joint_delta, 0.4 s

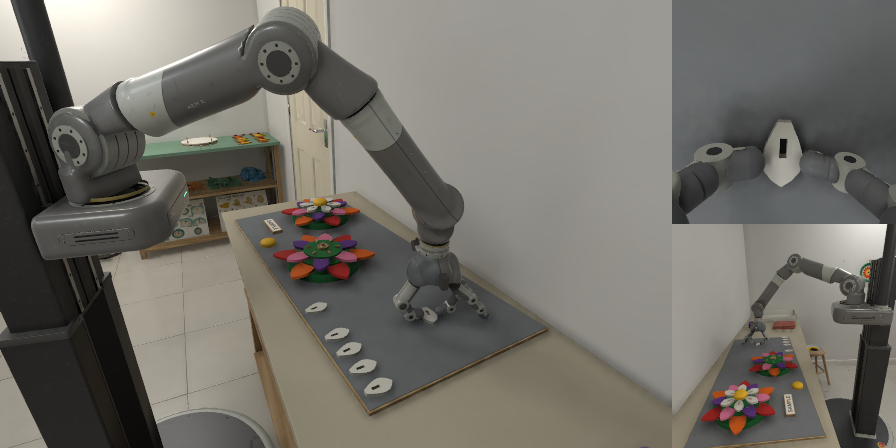R joints 24 65 21 82 -34 41 -6, 686 -85 18, 5 9 -99, 100 -1 5, 26, tips 0 -27 158, 30 115 164, 0 22 160, -30 115 164. Torso joints 860. Base. Camera 362 -762 563, 15 91 -39, 98 -18 -3

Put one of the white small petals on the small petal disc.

R500459505536505505504485t500502499i500495503m500498499r500495503 B500500500
